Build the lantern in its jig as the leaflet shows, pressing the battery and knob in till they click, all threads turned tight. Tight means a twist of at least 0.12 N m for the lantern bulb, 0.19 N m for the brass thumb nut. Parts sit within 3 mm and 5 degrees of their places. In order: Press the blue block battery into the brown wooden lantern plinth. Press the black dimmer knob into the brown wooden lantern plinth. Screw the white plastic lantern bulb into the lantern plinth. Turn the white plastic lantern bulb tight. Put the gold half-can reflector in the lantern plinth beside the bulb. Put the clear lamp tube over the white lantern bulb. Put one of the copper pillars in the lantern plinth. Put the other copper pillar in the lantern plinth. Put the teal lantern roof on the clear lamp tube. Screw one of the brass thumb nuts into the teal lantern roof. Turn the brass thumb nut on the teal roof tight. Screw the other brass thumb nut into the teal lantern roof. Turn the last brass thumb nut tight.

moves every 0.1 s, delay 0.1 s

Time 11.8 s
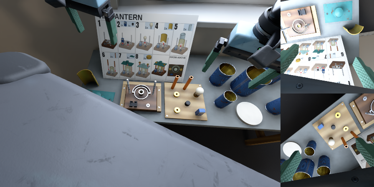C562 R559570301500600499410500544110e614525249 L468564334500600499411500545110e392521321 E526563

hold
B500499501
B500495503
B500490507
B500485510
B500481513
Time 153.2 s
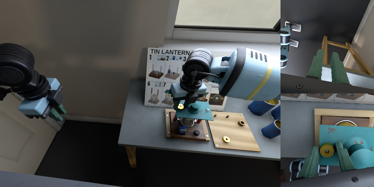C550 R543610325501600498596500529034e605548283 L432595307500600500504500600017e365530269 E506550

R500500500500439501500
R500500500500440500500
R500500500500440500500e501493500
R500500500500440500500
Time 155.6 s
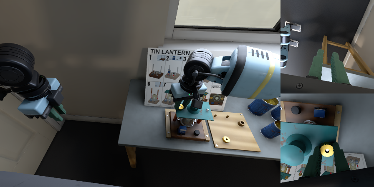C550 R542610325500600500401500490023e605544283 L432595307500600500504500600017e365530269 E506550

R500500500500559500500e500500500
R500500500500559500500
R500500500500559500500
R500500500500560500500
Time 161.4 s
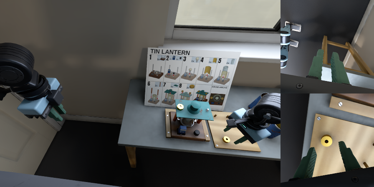C550 R597631302500600500464500593046e638551243 L432595307500600500504500600017e365530269 E506550

hold
R499506500
R498512499
R498516499
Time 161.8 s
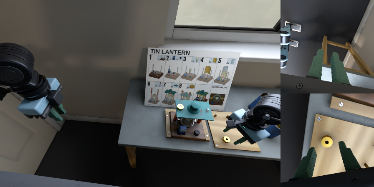C550 R597633302500600500463500593046e638551243 L432595307500600500504500600017e365530269 E506550

R499517500
R500517500
R500514500
R500508500
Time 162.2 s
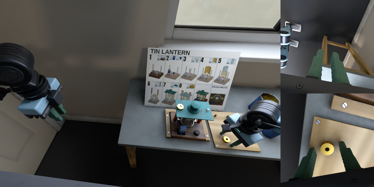C550 R597641302500600500463500593046e637555245 L432595307500600500504500600017e365530269 E506550

hold
hold
R500500499500500500472
hold
R500500500
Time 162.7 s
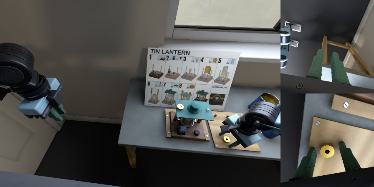C550 R597641302500600500463500593039e637555245 L432595307500600500504500600017e365530269 E506550

hold
R500498500
R500491500500500500492
R500483500
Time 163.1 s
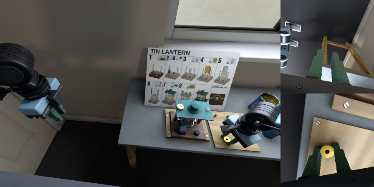C550 R597641302500600500463500593025e637555245 L432595307500600500504500600017e365530269 E506550

R500480500
R500481500
R500488500
hold
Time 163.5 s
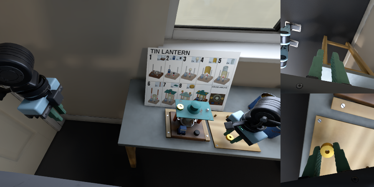C550 R597634302500600500463500593025e638552243 L432595307500600500504500600017e365530269 E506550

R500500500
hold
R500499500500499500500
R497492503500496500500
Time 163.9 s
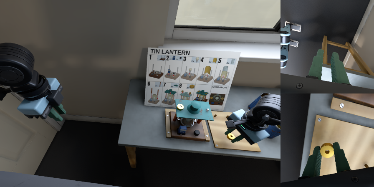C550 R597632302500600500463500593025e638552243 L432595307500600500504500600017e365530269 E506550

R493483507500491500500
R486470512500482500500
R482458516500475500500e494485517
R479451519500470500500
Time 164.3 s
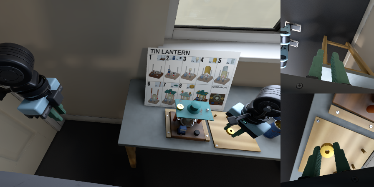C550 R591621307500600500442500581025e636548247 L432595307500600500504500600017e365530269 E506550

R477452521500468500500
R476464521500466500500
R476477522499465500500
R476488522499466499500
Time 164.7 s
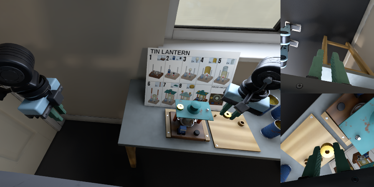C550 R583606315499600500413500549025e633544255 L432595307500600500504500600017e365530269 E506550

R476494522500468500500e482496525
R480498518501474500500e483496522
R486499513500480500500
R493500506500489500500
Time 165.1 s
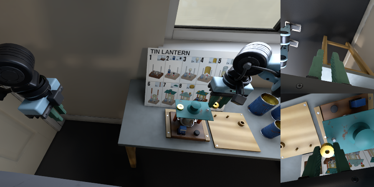C550 R574603323500600499400500508025e625542266 L432595307500600500504500600017e365530269 E506550

R497499502
hold
R500500500500500500500
hold
R500501499
R497505496
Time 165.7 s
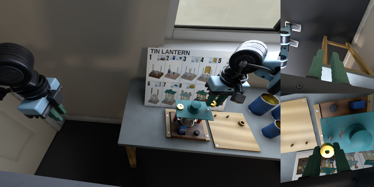C550 R573603324500600499400500502025e623542268 L432595307500600500504500600017e365530269 E506550

R494509494
R494511495
R496511497
R498510498
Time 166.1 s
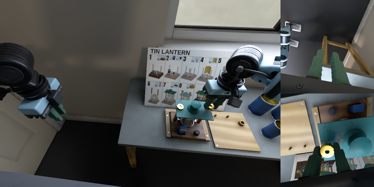C550 R571606322500600499400500502025e623544268 L432595307500600500504500600017e365530269 E506550

R499508499500503500500
R500504500500519500500
R500503500500537500500
R500503500500551500500
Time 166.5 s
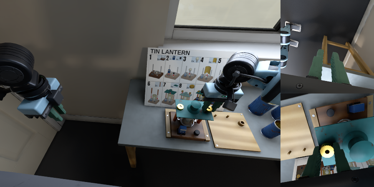C550 R570609322500600499401500513025e623545268 L432595307500600500504500600017e365530269 E506550

R500503500500558501500e500500500
R500503500500559501500
R500503500500558501500
R500503500500558501500
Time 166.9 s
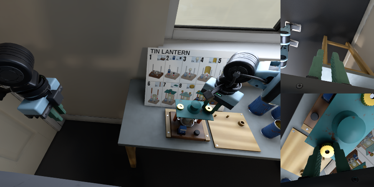C550 R570609322499600499440500580025e623545268 L432595307500600500504500600017e365530269 E506550

R500503500499558500500
R500503500499558500500
R500503500500558500500e500500500
R500503500500558500500
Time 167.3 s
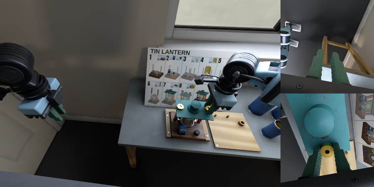C550 R570609322500600500520501598025e623547268 L432595307500600500504500600017e365530269 E506550

R500503500500558501500
R500503500500559500500
R500503500500560500500
R500503500500561500500e499501501
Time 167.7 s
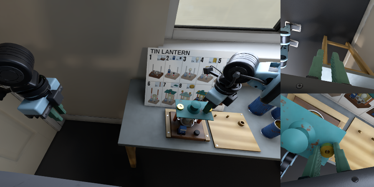C550 R570609322500600500592500540025e623548268 L432595307500600500504500600017e365530269 E506550

R500503500500561500500
R500503500500561500500
R500502500500561501500
R500502500500560501500
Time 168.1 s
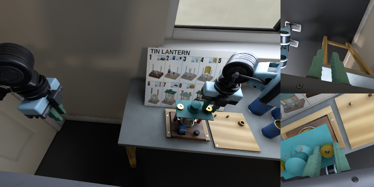C550 R570609322501600500593499464025e623549268 L432595307500600500504500600017e365530269 E506550

R500502500499560500500e499503500
R500502500499561500500
R500502500500561500500
R500502500500554500500e500502500
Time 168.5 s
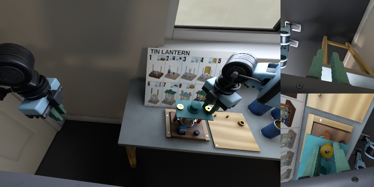C550 R570610322501600499531499405025e623551268 L432595307500600500504500600017e365530270 E506550

R500502500500543501500
R500502500500527501500
R500502500500512500500
hold
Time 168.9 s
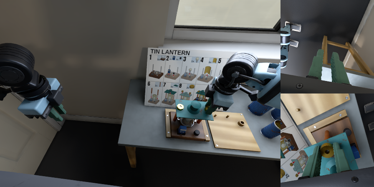C550 R570610322500600499469499405025e623551267 L432595307500600500504500600017e365530270 E506550

hold
R500503500499500500510
hold
hold
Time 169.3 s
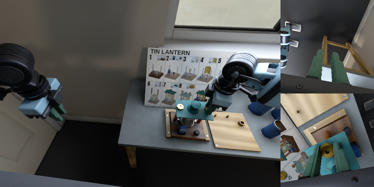C550 R570610322500600498466498406035e623552268 L432595307500600500504500600017e365530269 E506550

hold
R500499500501495500500
R500499500501480500500
R500499500500464500500
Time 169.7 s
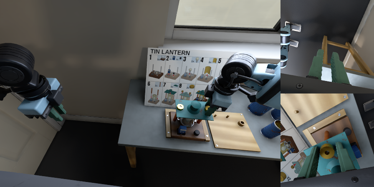C550 R570610322501600499469499405035e623551267 L432595307500600500504500600017e365530269 E506550

R500500500500452500500
R500500500500446500500e500495501
R500500500500444500500
R500499501500444500500
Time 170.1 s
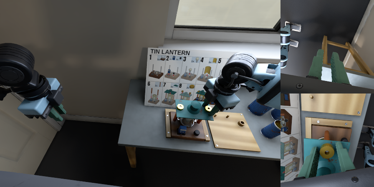C550 R570610322501600499532499405035e623550267 L432595307500600500504500600017e365530269 E506550

R500500500500444500500
R500500500501444500500e501495500
R500500500501444500500
R500499500500444500500
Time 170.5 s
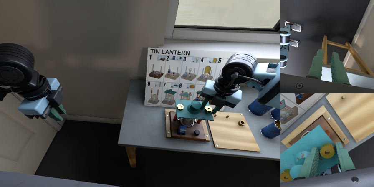C550 R570610322501600500592499460035e623549267 L432595307500600500504500600017e365530269 E506550

R500499500500444500500
R500499500500444500500
R500500500500444500500e500496500
R500500500500445500500
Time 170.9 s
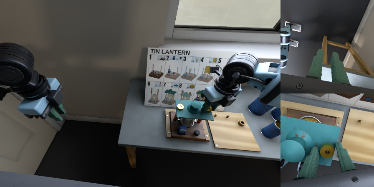C550 R570609322500600500591500540035e623548267 L432595307500600500504500600017e365530269 E506550

R500499500501444500500
R500500500500444500500
R500500500500444500500
R499500500500444500500e500496501
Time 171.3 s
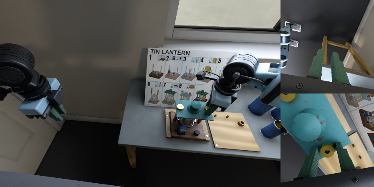C550 R570610322500600500532500595035e623548267 L432595307500600500504500600017e365530269 E506550

R500500500500444500500
R500499500500444500500
R500499500500444500500
R500500500500444500500e499496501
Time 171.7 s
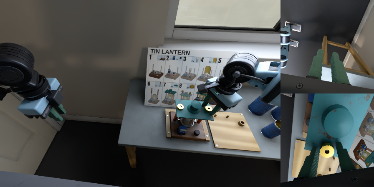C550 R570609322499600499452500588035e623546268 L432595307500600500504500600017e365530269 E506550

R500500500500444500500
R500500500500446500500
R500501499500456500500
R500500500500468500484
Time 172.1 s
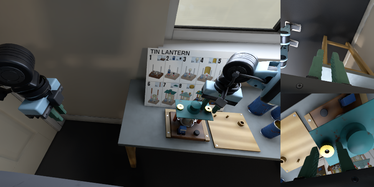C550 R570610322499600498403500525035e623546268 L432596307500600500504500600017e365530270 E506550

R501500500500482500500
R500500500
hold
R500500500500505500500
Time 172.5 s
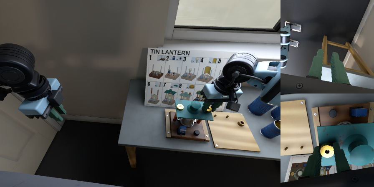C550 R570610322499600498400499495025e623546268 L432595307500600500504500600017e365530270 E506550

R500500500500520500492
R500500500500536500500e500499500
R500500500500547500500
R500500500500553500500
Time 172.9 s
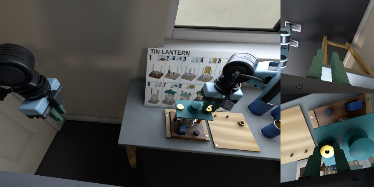C550 R570610322499600499403500522025e623546268 L432595307500600500504500600017e365530270 E506550

R500500500500555500500
R500500500500556500500e500501500
R500500500500556500500
R500500500500556500500
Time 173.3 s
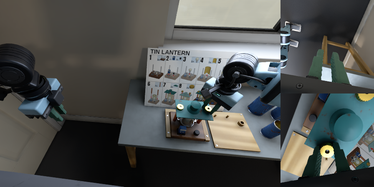C550 R570610322499600499448500585025e623547268 L432596307500600500504500600017e365530270 E506550

R500500500500556500500e500501500
R500500500500556500500
R500500500500555500500
R500500500500555501500e500500500
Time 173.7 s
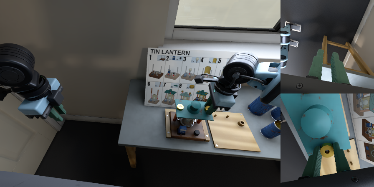C550 R570610322500600500537500593025e623548267 L432595307500600500504500600017e365530269 E506550

R500500500500556501500
R500500500500556500500
R500500500499556500500
R500500500499556500500
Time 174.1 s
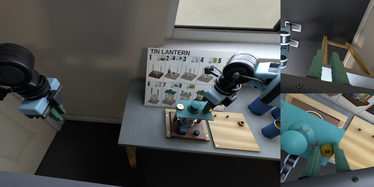C550 R570610322500600500589500545024e623548267 L432595307500600500504500600017e365530269 E506550

R500500500500555500500e500500500
R500500500500555500500
R500500500500556500500
R500500500500556500500
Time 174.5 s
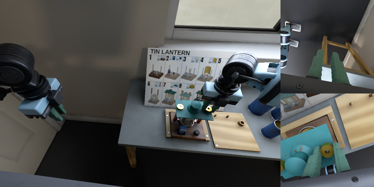C550 R570610322501600500594499466024e623549268 L432595307500600500504500600017e365530269 E506550

R500500500500556500500e500501500
R500500500500556500500
R500500500500555500500
R500500500500553500500
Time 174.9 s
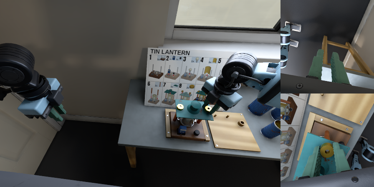C550 R570610322501600499529499404024e623550268 L432595307500600500504500600017e365530269 E506550

R500500500500545500500
R500500500500533500500e500499500
R500500500500517500500
hold
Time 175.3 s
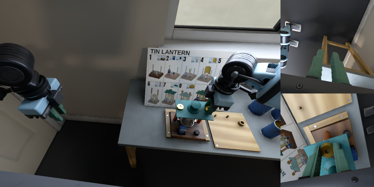C550 R570610322501600499474499403024e623551268 L432595307500600500504500600017e365530269 E506550

R500500500500501500500
hold
hold
R500500500500500500510
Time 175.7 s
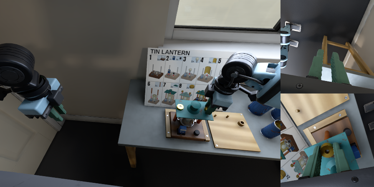C550 R570610322501600499470499405024e623551268 L432595307500600500504500600017e365530269 E506550

hold
hold
hold
R500500500500495500500
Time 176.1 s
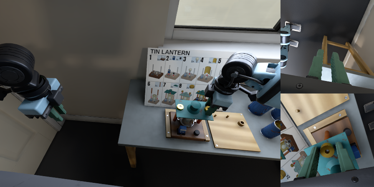C550 R570610322501600499469499405034e623551268 L432595307500600500504500600017e365530269 E506550

R500500500500479500500
R500500500500461500500
R500500500500448500500
R500500500500442500500e501495500
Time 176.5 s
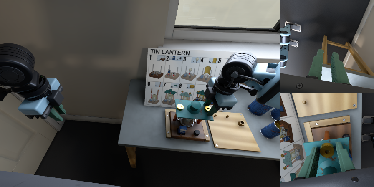C550 R570610322501600499509499400034e623551268 L432595307500600500504500600017e365530269 E506550

R500500500500440500500
R500499500500440500500
R500500500500440500500
R500500500500440500500
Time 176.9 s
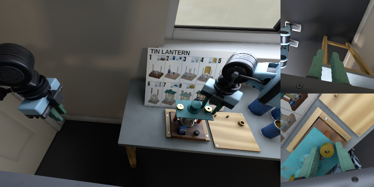C550 R570610322501600499582499443034e623549268 L432595307500600500504500600017e365530269 E506550

R500500500500439500500e501495500
R499500500500440500500
R499500500500441500500
R500500500500442500500
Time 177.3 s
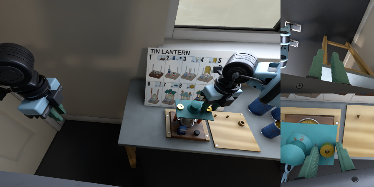C550 R570609322501600500596499528034e623548268 L432595307500600500504500600017e365530269 E506550

R500500500500443500500
R500500500500443501500e501496499
R500500500500442501500
R500500501501442500500
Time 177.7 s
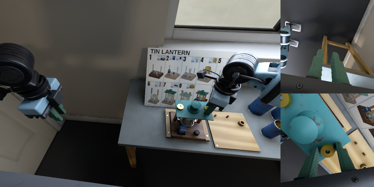C550 R570610322499600500542501591034e623548268 L432595307500600500504500600017e365530269 E506550

R500501500500443500500
R500500499500443500500e500496501
R500500499500443500500
R500499500500442500500
